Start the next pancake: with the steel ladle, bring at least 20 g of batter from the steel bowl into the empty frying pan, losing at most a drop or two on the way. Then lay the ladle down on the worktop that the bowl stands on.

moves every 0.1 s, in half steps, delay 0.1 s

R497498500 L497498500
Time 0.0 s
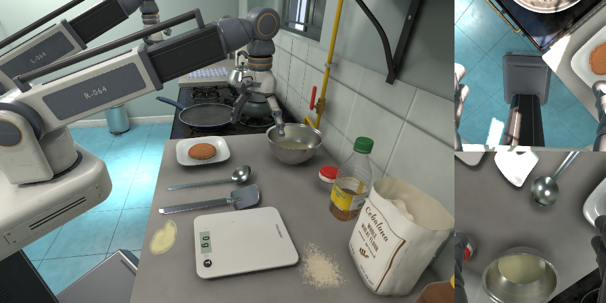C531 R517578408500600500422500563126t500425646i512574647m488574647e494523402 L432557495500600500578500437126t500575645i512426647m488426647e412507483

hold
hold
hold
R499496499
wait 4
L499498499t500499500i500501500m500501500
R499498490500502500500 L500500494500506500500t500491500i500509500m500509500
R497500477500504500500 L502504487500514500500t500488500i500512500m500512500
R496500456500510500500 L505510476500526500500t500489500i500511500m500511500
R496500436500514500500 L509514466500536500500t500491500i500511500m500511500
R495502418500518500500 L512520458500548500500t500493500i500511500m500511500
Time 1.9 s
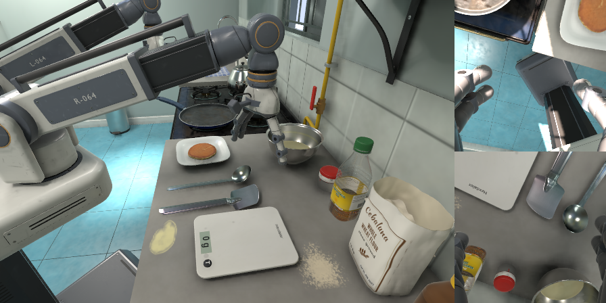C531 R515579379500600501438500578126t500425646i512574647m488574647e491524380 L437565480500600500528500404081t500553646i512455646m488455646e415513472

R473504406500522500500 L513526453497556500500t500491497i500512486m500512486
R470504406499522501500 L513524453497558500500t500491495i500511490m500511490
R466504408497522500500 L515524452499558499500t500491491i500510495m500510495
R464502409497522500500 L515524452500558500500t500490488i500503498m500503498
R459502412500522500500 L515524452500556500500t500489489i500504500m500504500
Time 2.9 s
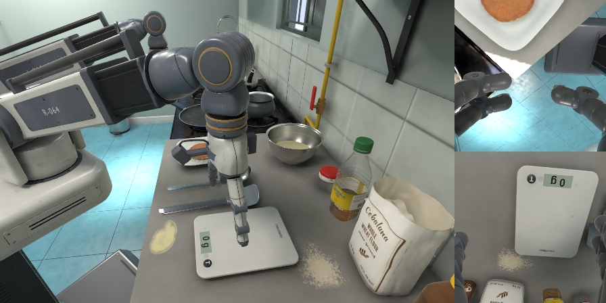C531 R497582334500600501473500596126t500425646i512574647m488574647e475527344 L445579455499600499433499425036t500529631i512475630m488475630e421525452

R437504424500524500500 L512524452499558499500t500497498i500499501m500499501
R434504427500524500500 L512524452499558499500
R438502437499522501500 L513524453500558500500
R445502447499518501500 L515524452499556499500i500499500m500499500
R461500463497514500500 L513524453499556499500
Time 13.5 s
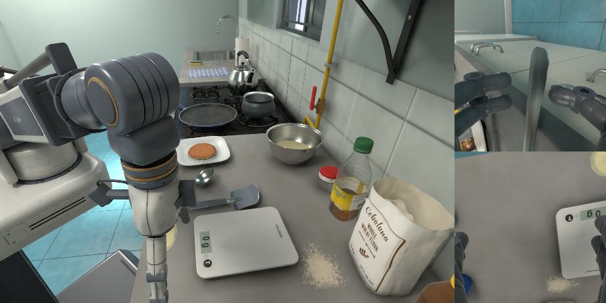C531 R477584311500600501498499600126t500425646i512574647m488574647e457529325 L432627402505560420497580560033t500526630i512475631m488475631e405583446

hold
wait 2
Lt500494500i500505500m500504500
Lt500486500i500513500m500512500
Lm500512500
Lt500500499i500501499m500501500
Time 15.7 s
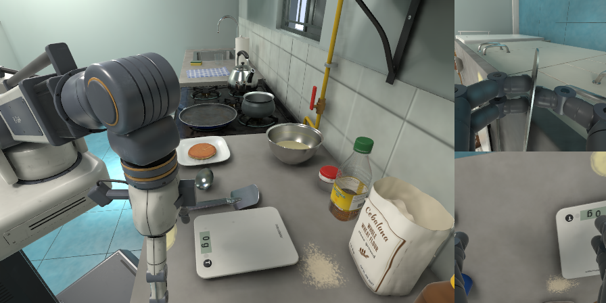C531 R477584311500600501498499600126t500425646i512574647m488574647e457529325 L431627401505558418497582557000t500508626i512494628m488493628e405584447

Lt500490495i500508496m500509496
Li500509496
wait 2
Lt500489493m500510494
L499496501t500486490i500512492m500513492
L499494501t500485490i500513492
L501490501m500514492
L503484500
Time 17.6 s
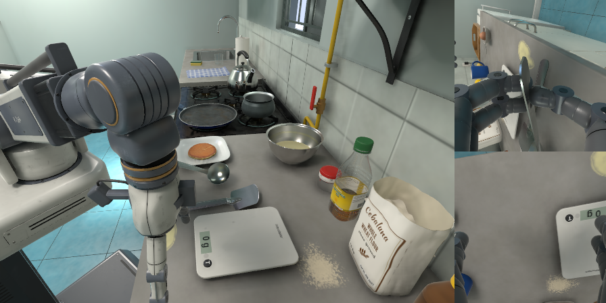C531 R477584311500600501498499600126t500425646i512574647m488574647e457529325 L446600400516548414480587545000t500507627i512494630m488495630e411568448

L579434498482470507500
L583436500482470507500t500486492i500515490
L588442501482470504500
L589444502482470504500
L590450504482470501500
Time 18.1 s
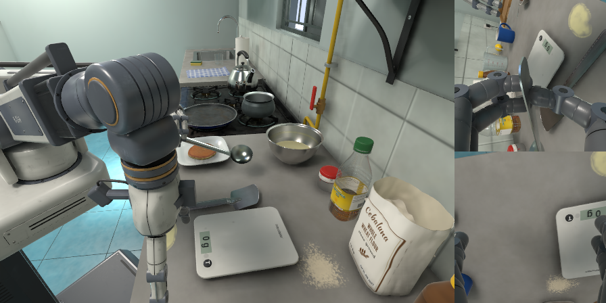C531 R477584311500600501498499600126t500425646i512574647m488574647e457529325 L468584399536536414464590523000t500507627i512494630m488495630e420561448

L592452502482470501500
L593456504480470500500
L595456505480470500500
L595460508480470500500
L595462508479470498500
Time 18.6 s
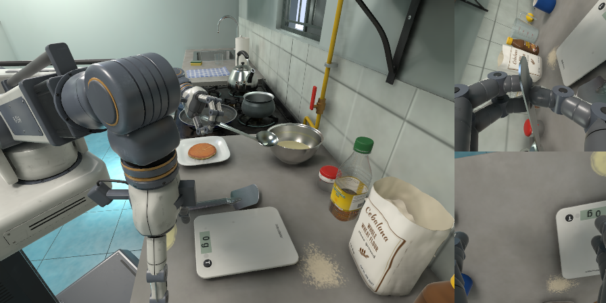C531 R477584311500600501498499600126t500425646i512574647m488574647e457529325 L492572400556523421459591498000t500507627i512494630m488495630e432557445

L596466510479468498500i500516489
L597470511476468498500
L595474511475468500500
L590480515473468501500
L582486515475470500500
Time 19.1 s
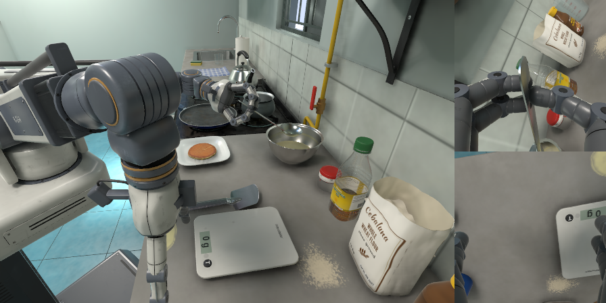C531 R477584311500600501498499600126t500425646i512574647m488574647e457529325 L518563402575509434462587469000t500507627i512494630m488495630e446558441

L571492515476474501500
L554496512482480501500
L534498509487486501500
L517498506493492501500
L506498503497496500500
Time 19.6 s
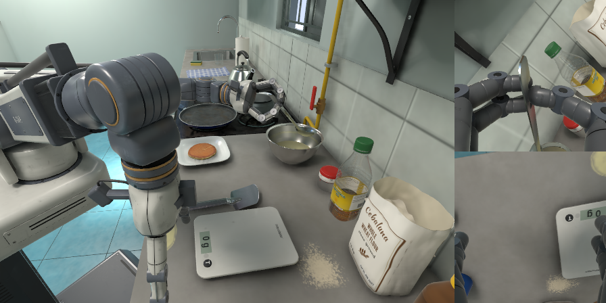C531 R477584311500600501498499600126t500425646i512574647m488574647e457529325 L534561405586500449469579447000t500507627i512494630m488495630e456561436

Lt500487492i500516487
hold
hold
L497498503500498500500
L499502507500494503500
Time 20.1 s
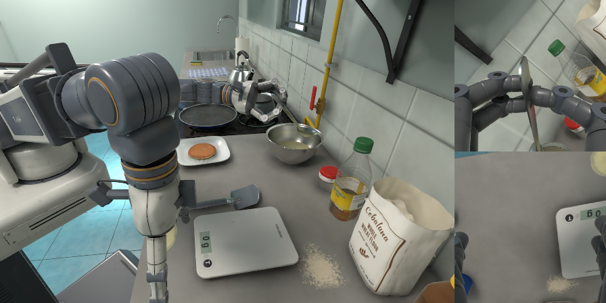C531 R477584311500600501498499600126t500425646i512574647m488574647e457529325 L536562406587500451469578445000t500507627i512494630m488495630e457561435

L501506513501486507500
L505512517500482508500
L505522520498480510500
L505534520498482510500
L505544517498488510500
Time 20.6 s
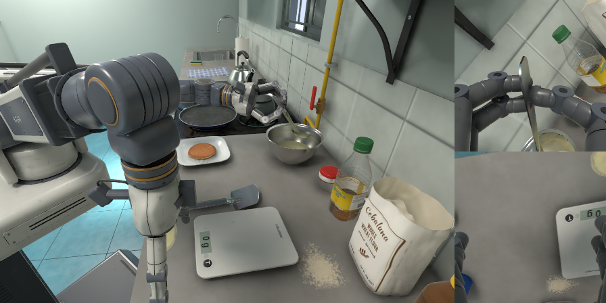C531 R477584311500600501498499600126t500425646i512574647m488574647e457529325 L537565409592505461471576442000t500507627i512494630m488495630e455561433

L507552513497494506500
L507552513496496504500
L504546510
L503538509
L501532507t500488493
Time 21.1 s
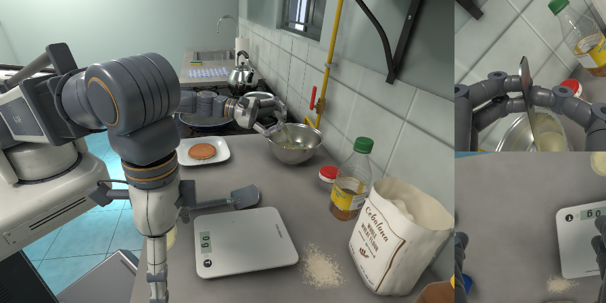C531 R477584311500600501498499600126t500425646i512574647m488574647e457529325 L539577413594509467471573438000t500507627i512494630m488495630e456570433

L501528504503500500500
L499526501
L497520500504500496500
L494516497506502494500
L493512496509500494500
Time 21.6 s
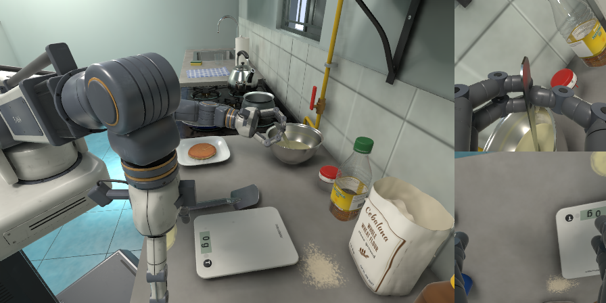C531 R477584311500600501498499600126t500425646i512574647m488574647e457529325 L540585413594508467472574439000t500507627i512494629m488495630e457576434

L494510497509500494500
L494510497507500493500
L494510497506500494500
L494512497506500494500
L494512497507500493500
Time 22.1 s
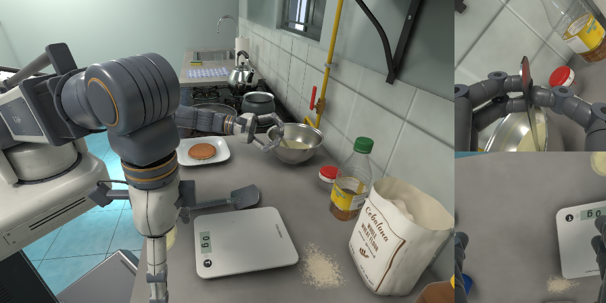C531 R477584311500600501498499600126t500425646i512574647m488574647e457529325 L538588412594506467475579444000t500507627i512494629m488495630e456580432

L494510497507500493500
L494508497507500496500
L496506499506500497500
L497504500503500497500t500491496i500513491m500510494
Lt500497499i500505497m500504498
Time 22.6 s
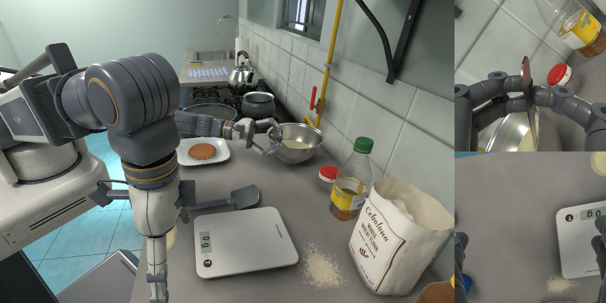C531 R477584311500600501498499600126t500425646i512574647m488574647e457529325 L537591411594504467479583449000t500507627i512494629m488495630e455584431

Lt500501500i500499500m500499500
Lt500502500i500498500m500498500
Lt500503499i500497499m500497499
Lt500504500i500496499m500496499
Lt500513503i500488500m500487500
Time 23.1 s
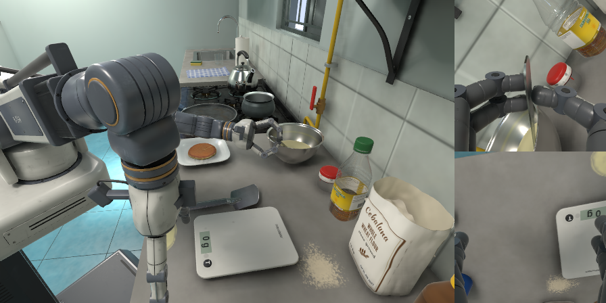C531 R477584311500600501498499600126t500425646i512574647m488574647e457529325 L537592411594503467479584449000t500510627i512492630m488492630e455585431

Lt500511503m500489501
Lt500507501i500492501
Lt500502500
hold
Lm500499500
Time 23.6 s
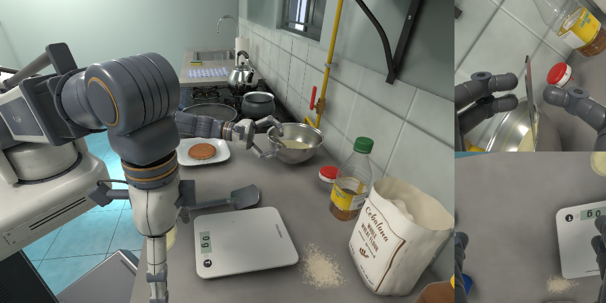C531 R477584311500600501498499600126t500425646i512574647m488574647e457529325 L537592411594503467479584449022t500520629i512481630m488481631e455585431

L497496500500502500500
L497496500496506499500
L496496501493510499500
L493498504487516498500
L490498504482522498500
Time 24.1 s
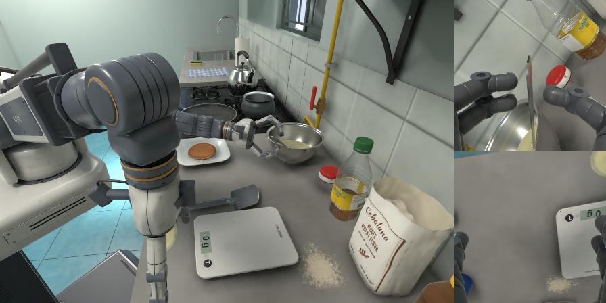C531 R477584311500600501498499600126t500425646i512574647m488574647e457529325 L537592411593502464478582448023t500521629i512481630m488480631e455585433

L490498507479526498500
L491496506480526500500
L493496504484522498500
L493496504489516497500
L494498503493508499500
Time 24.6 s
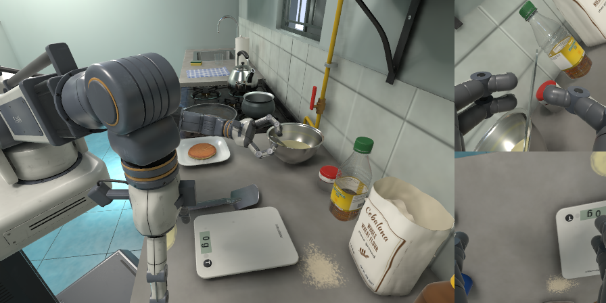C531 R477584311500600501498499600126t500425646i512574647m488574647e457529325 L535591411584495446467574441023t500521629i512480630m488480631e459589442

hold
hold
hold
L499496501500500497500t500495500i500505500m500505500
L500496500501498496500
L500496500503496494500t500495500i500505500m500505500
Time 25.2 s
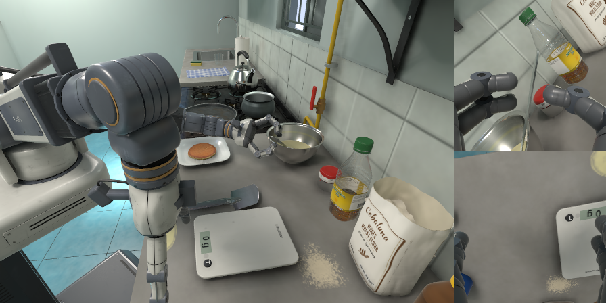C531 R477584311500600501498499600126t500425646i512574647m488574647e457529325 L535591411582492444466573440022t500520629i512481631m488481631e460590444

L499496499503496492500t500497500i500504500m500504500
L499496499501496493500t500501500i500501500m500501500
L500496500500496494500t500496497i500504498m500505498
L500496500500498497500t500500499i500501499m500501499
Lt500496498i500504498m500504498
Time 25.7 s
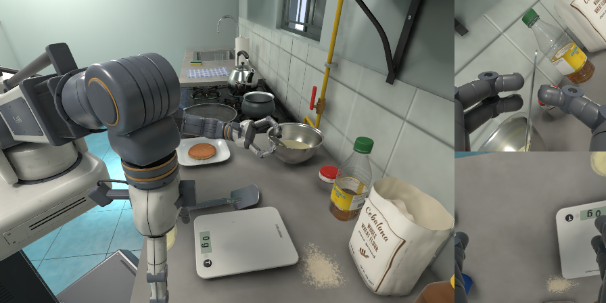C531 R477584311500600501498499600126t500425646i512574647m488574647e457529325 L535591411584489446472575440012t500515629i512487630m488486630e459592442

Lt500500502i500500501m500499501
Lt500498500i500501500m500502500
Lt500499501i500501501m500502501
Lt500496501i500504501m500504501
Lt500496501m500504501
Lt500496501i500504501m500505501
Lt500496500i500505500m500505500
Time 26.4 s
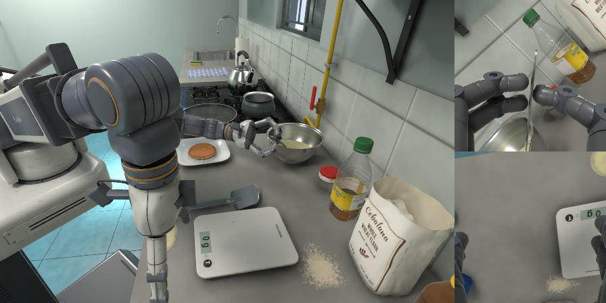C531 R477584311500600501498499600126t500425646i512574647m488574647e457529325 L535591411584488446472575440002t500510630i512491631m488491631e460592442

Lt500495496i500504497m500505497
Lt500488490i500509493m500510492
Lt500483486i500513490m500514489
Li500512492
Lt500484488i500513493m500514491
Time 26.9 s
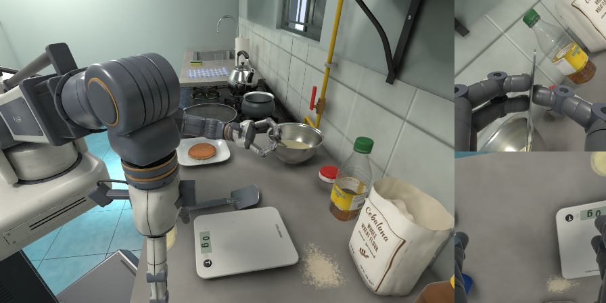C531 R477584311500600501498499600126t500425646i512574647m488574647e457529325 L535591411584488446472575440000t500508629i512494629m488494630e460592442

hold
hold
L497496500503500500500
hold
L497492497507500501500
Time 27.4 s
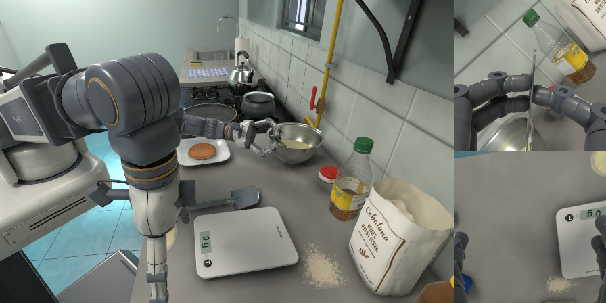C531 R477584311500600501498499600126t500425646i512574647m488574647e457529325 L535591411583489446472576441000t500508629i512494630m488494630e460592442

L499490496510500502500
L499488496514502500500
L499488496514502500500
L499488496517502500500
L497488491516500499500
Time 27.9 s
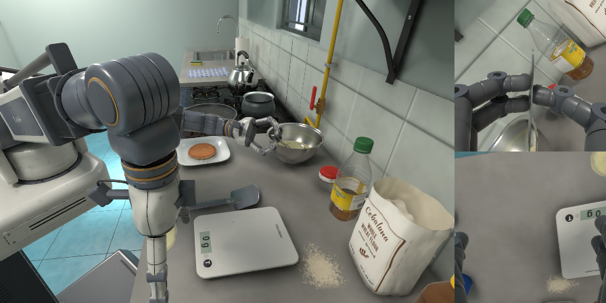C531 R477584311500600501498499600126t500425646i512574647m488574647e457529325 L536590410583494445471580448000t500508629i512494630m488494630e460588442

L494492491516500496500
L493494490514500494500
L492494491514502492500
L490494490514500492500
L490496490513500490500
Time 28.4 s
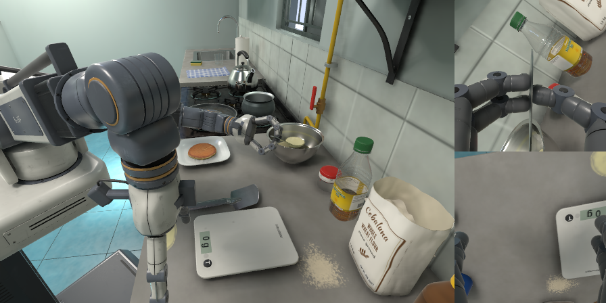C531 R477584311500600501498499600126t500425646i512574647m488574647e457529325 L535588408583499444474587459000t500508629i512493630m488494630e459584441

L492496491511500492500
L493496496509500494500
L494496497507500496500
hold
hold
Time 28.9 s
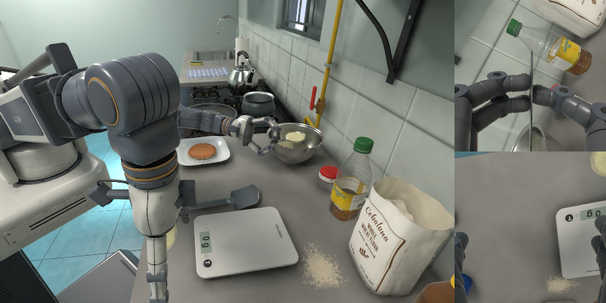C531 R477584311500600501498499600126t500425646i512574647m488574647e457529325 L533588406583499444479592466000t500508629i512493630m488494630e458584439

hold
Li500514491
hold
hold
hold
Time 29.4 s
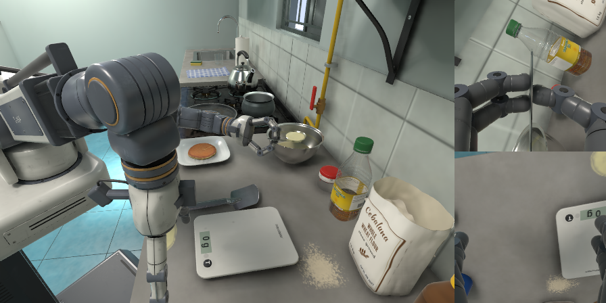C531 R477584311500600501498499600126t500425646i512574647m488574647e457529325 L533588406583499444479592467000t500508629i512493630m488494630e458584439

hold
hold
hold
hold
hold
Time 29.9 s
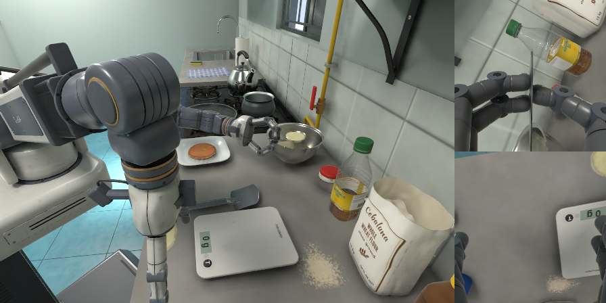C531 R477584311500600501498499600126t500425646i512574647m488574647e457529325 L533588406583499444479592467000t500508629i512493630m488494630e458584439

hold
hold
hold
hold
hold
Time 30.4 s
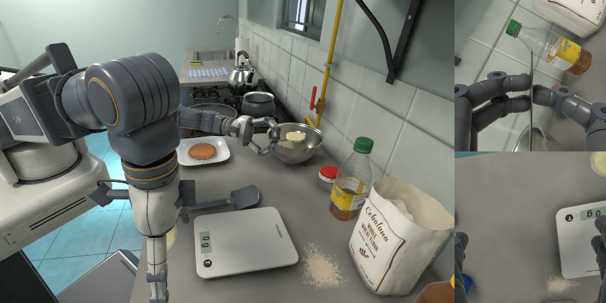C531 R477584311500600501498499600126t500425646i512574647m488574647e457529325 L533588406583499444479592467000t500508629i512493630m488494630e458584439

hold
hold
hold
L497494500500500500500
L500492500
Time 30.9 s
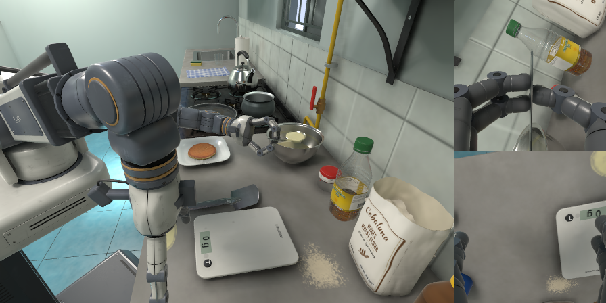C531 R477584311500600501498499600126t500425646i512574647m488574647e457529325 L533588406583499444479592467000t500508629i512493630m488494630e458584439

L501490499500500503500
L501488499500500503500
L500484497500500506500
L500484497500500506500
L501484496499502507500
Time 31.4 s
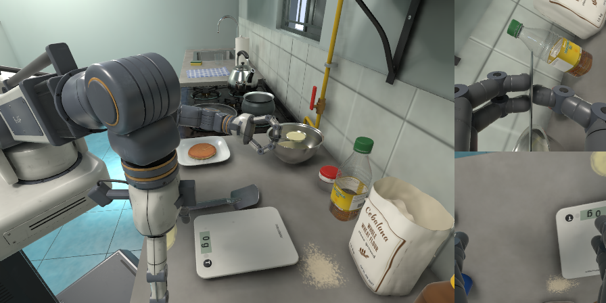C531 R477584311500600501498499600126t500425646i512574647m488574647e457529325 L534586405583501444476591466000t500508629i512493630m488494630e458582439

L501486496
L501484499499500504500
L500484497499500504500
L499486499500500503500
L499490499501500501500
